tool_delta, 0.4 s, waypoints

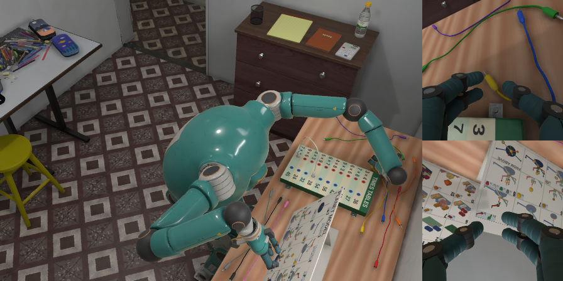R 188 1113 601, 50 87 -4, -1 5 100, 22, tips 0 -20 145, 12 19 147, -12 19 147. L 733 1383 1190, 8 62 78, 77 45 -45, 23, tips 0 20 146, 12 -19 146, -12 -19 146. Base. Camera 2193, 0 72 69, 100 0 0

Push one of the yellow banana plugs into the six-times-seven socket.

R500500500500499500500t500500500i500500500m500500500 L498498515500500500494t500494498i500503499m500503499 B500500500
